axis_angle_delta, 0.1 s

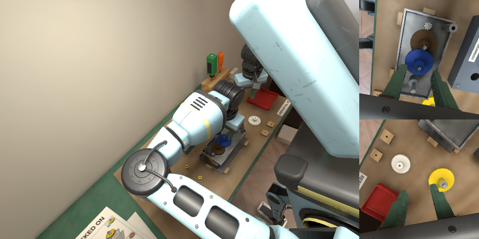R 400 -199 164, -1 0 -100, 64 76 0, 38. L 380 5 151, 1 0 -100, 100 -1 1, 42. Base. Camera 210 320 706, 51 -37 -78, -74 -65 -17

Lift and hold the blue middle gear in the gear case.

right position: 0.0 0.0 0.0
left position: 0.1 0.0 -0.1; rotation: -0.83 0.50 0.24 0.1
base: 0.0 0.0 0.0
